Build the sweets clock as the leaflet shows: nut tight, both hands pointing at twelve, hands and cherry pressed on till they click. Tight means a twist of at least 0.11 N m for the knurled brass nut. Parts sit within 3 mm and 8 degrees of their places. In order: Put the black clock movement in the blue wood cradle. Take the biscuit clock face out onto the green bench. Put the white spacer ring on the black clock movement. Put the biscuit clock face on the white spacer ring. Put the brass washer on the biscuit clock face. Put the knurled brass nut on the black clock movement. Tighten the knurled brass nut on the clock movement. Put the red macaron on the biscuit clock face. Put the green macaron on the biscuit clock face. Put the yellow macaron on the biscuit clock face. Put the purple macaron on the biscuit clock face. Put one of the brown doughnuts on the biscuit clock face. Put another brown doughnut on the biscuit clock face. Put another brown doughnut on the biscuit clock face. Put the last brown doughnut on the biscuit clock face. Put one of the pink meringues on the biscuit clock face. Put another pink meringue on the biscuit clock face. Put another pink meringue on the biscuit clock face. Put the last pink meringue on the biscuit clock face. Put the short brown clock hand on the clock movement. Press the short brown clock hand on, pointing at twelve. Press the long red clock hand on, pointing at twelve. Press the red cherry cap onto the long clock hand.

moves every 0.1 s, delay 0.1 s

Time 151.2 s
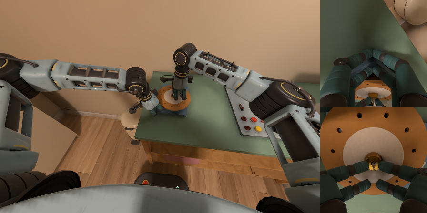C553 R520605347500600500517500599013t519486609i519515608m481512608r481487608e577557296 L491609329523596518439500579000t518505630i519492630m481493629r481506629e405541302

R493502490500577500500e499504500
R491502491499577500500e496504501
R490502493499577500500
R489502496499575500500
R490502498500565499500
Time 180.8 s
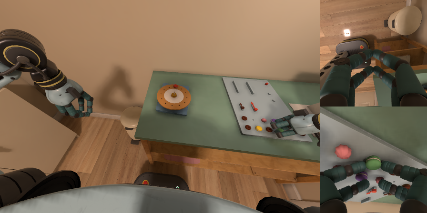C553 R626611307485592536408500461021t519481609i519518609m481515608r481486609e622558212 L426583308501600500528500596000t518505630i519492630m481492630r481506630e372549258

Rm500496501r500505501
Rm500496501r500505501
Rm500495501r500505500
Rm500495500r500505500
Rm500495500
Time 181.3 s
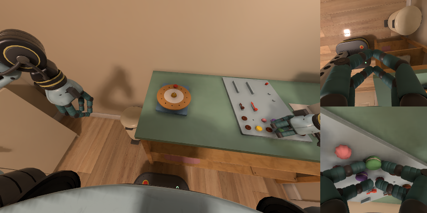C553 R626611307485592536408500461021t519481608i519519608m481509609r481493609e622558211 L426583308501600500528500596000t518505630i519492630m481492630r481506630e372549258

Rt500501500i500498500m500499498r500502498
Rt500502499i500496498m500497496r500503496
hold
R499499499t500503499r500504497
R499498499m500497498
R500496499i500497499
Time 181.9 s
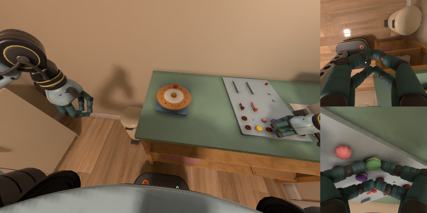C553 R626611307485592536408500461019t519482608i519517608m481507608r481495608e622558211 L426583308501600500528500596000t518505630i519492630m481492630r481506630e372549258

R500492499
R499486500
R493478502
R480469508500498500500
R464466515500497500500
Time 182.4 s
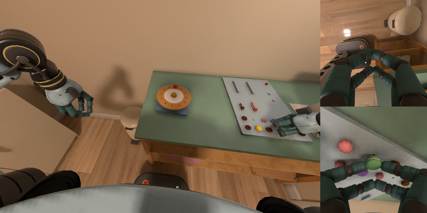C553 R625606307485592536408500461019t519482608i519518608m481507608r481495608e622558212 L426583308501600500528500596000t518505630i519492630m481492630r481506630e372549258

R448473522500494500500
R437483526500492500500
R431492528500490500500
R429496528500490501500
R429498529501490501500
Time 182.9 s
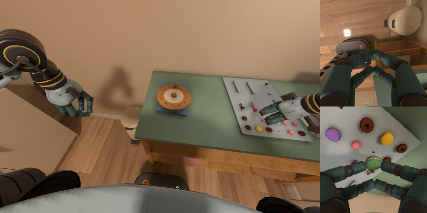C553 R603597317483592534412501453019t519482608i519518608m481507608r481495608e625553225 L426583308501600500528500596000t518505630i519492630m481492630r481506630e372549258

R429499528501490501500
R429500529501489501500e495483555
R429500529501489501500e491480558
R429499529501489500500
R429499528501490500500
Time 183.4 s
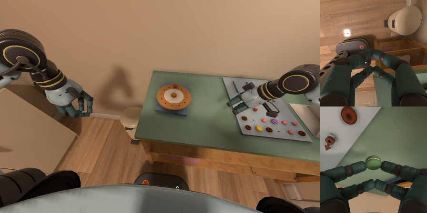C553 R576597328478592531419500442019t519482608i519518608m481507608r481495608e624547243 L426583308501600500528500596000t518505630i519492630m481492630r481506630e372549258

R429499528500490501500
R429500528500490501500
R429500529501490501500e463489559
R432500528501491501500e460491554
R438499525e460492546
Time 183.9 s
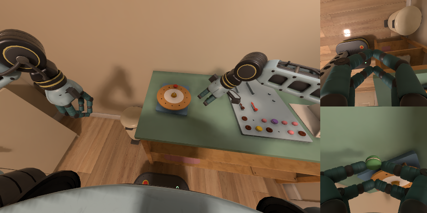C553 R544597341473593527429500430019t519482608i519518608m481507608r481495608e610540272 L426583308501600500528500596000t518505630i519492630m481492630r481506630e372549257

R450500521501496501500
R466503514
R481505508
hold
R497501501
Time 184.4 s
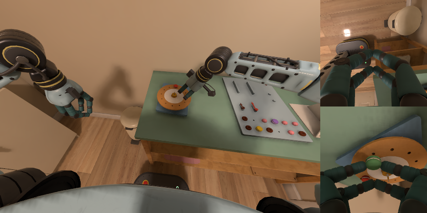C553 R528598348472592526432500426019t519482608i519518608m481507608r481495608e600540282 L426583308501600500528500596000t518505630i519492630m481492630r481506630e372549257

R500500500501500500500
hold
hold
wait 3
R502499499
hold
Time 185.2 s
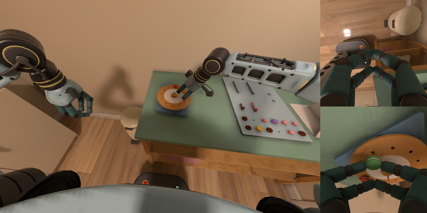C553 R527599348471592526432500426019t519482608i519518608m481507608r481495608e600540283 L426583308501600500528500596000t518505630i519492630m481492630r481506630e372549257

hold
hold
R500503499
R500506500
R500508500
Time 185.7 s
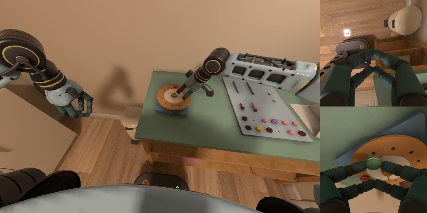C553 R528599348471592526432500426019t519482608i519518608m481507608r481495608e600540282 L426583308501600500528500596000t518505630i519492630m481492630r481506630e372549257

R500508500
R500507499
R500506499
R500506499
R501505499
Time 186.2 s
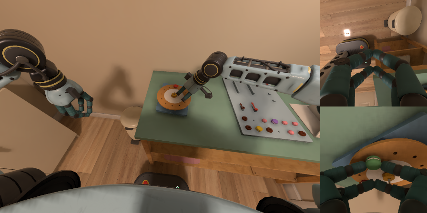C553 R527602348471592526432500426019t519482608i519518608m481507608r481495608e600541283 L426583308501600500528500596000t518505630i519492630m481492630r481506630e372549257

R501504499
hold
hold
hold
Rt500501500r500503499
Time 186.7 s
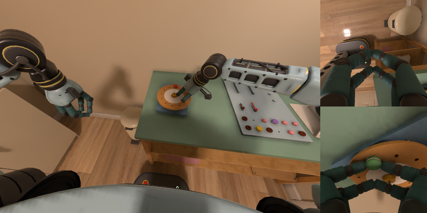C553 R527604348472592526432500426019t519482608i519518608m481507608r481495608e600542283 L426583308501600500528500596000t518505630i519492630m481492630r481506630e372549257

Ri500499500m500499500r500501500
Rt500499500i500501500m500501500r500499500
Rt500497500i500503500m500503500r500497500
Rt500495500i500505500m500505499r500495499
Rt500490504i500510504m500516501r500482501
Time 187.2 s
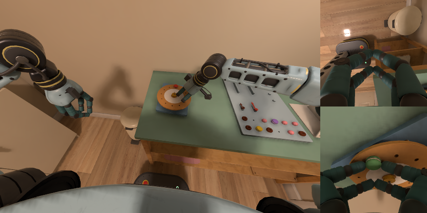C553 R527604348472592526432500426024t519479608i519520608m481510609r481492609e600542283 L426583308501600500528500596000t518505630i519492630m481492630r481506630e372549257

Rt500491504m500515501r500482501
Rt500492504i500508504m500512501
Rt500494503i500506503
Rt500495502i500506502
Rt500499499i500501499
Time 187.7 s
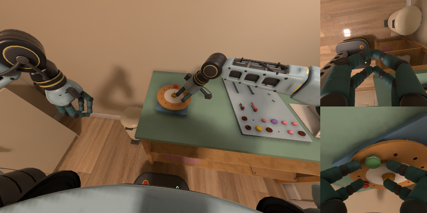C553 R528603348472592526432500426039t519472612i519527612m481525610r481475610e600542283 L426583308501600500528500596000t518505630i519492630m481492630r481506630e372549258

Rt500502499i500497499m500497499r500502499
R501502499t500504499i500495498m500495498r500505498
R501501499t500503499i500495498
R501499498t500503498m500498499r500503499
R503493497t500499499i500502500m500504501r500496501
R509488494500501500500t500498500
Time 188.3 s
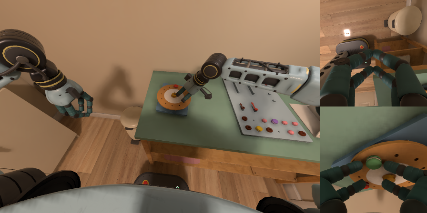C553 R528603348472592526432500426029t519476609i519522609m481521608r481479608e600542283 L426583308501600500528500596000t518505630i519492630m481492630r481506630e372549257

R524488488500508500500
R539492481500516500500m500502501r500498501e527494472
R547497478500525501500e529494467
R548499478500531501500
R546500480500536500500
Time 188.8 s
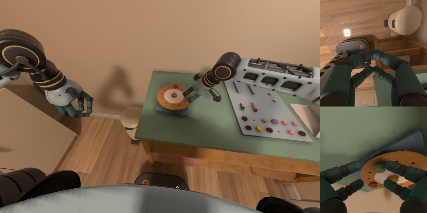C553 R538600343476592531422501437034t519475610i519525610m481525610r481475610e608540275 L426583308501600500528500596000t518505630i519492630m481492630r481506630e372549257

R545500481499539500500
R547500480499541500500
R549499478499543500500
R552500476500544499500
R553500474500546499500
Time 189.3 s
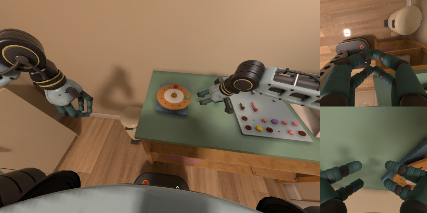C553 R560600335496592539400499492034t519475610i519525610m481526610r481474610e618541260 L426583308501600500528500596000t518505630i519492630m481492630r481506630e372549257

R553500473500547499500e512503473
R554499472499547500500
R553500471499547500500
R553500470499548499500
R552500469499548499500
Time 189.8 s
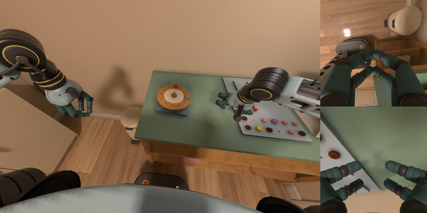C553 R582600324520592533416499554034t519475610i519525610m481526610r481474610e623544248 L426583308501600500528500596000t518505630i519492630m481492630r481506630e372549258

R552500468499548499500
R552500466499547499500
R551501466499545499500
R547506468499538499500
R541512473499529499500
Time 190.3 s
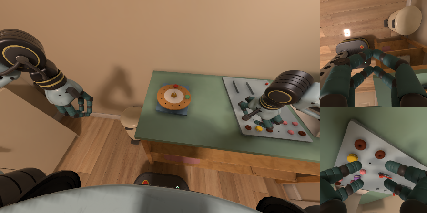C553 R603600311536592514466499594034t519475610i519525610m481526610r481474610e625549237 L426583308501600500528500596000t518505630i519492630m481492630r481506630e372549258

R529516481499518499500
R517517489
R507512494
hold
hold
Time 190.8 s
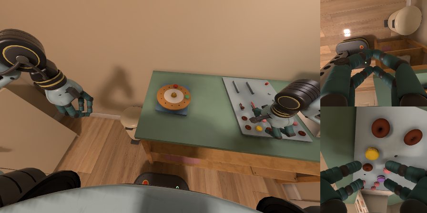C553 R613606305538592505486500599034t519475610i519525610m481526610r481474610e625551233 L426583308501600500528500596000t518505630i519492630m481492630r481506630e372549258

hold
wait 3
R499500500
Lr500496499
hold
hold
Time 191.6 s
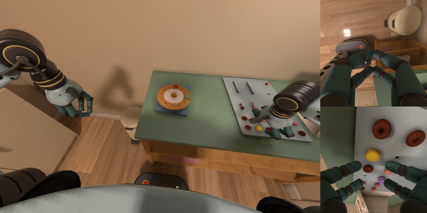C553 R613606304538592505486500599034t519475610i519525610m481526610r481474610e625551233 L426583308501600500528500596000t518505630i519492630m481492630r481505630e372549258

R499504499 Lm500504499
R499508498501501499500t500502499i500497499m500497499r500503499
R499511498i500499499m500498499r500502499 Lm500504499
R499510499i500497499m500497499r500503499
R499508499i500500499m500500499r500500499
R500506499i500501500
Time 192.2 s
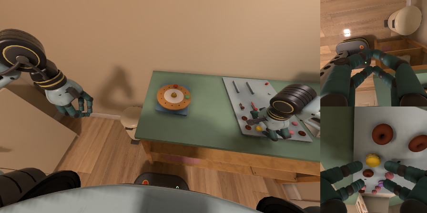C553 R612610304539592505487500599031t519476609i519523609m481523609r481477609e625551233 L426583308501600500528500596000t518505630i519492630m481492630r481505630e372549258

Ri500501500m500501500r500499500
hold
hold
Rt500504501i500495501m500495501r500505501
Rm500495500r500505500
Rt500504500m500495500r500505500
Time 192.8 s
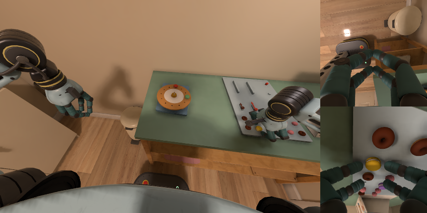C553 R612611304539592505487500599027t519479609i519522609m481522609r481478609e625552233 L426583308501600500528500596000t518505630i519492630m481492630r481505630e372549258

Rt500505500i500495500m500495500r500505500 Lr500497498
Rt500505500i500495500m500495500r500505500
R500501499t500499500i500500501m500495500r500505500
Ri500501500m500495500r500505500
Rm500495500r500505500
